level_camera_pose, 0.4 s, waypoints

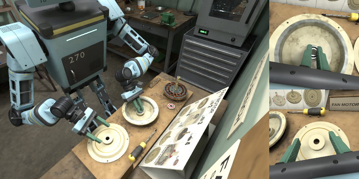R -155 600 343, 77 58 -25, -31 1 -95, 73. L 18 638 505, 41 76 -50, -76 -1 -65, 13. Base. Camera 694, -1 69 72, 100 2 0
R461650336577558475469501405073 L504660376541576450424499435013 B500500500

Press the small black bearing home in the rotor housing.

L504661376541576450424499435013
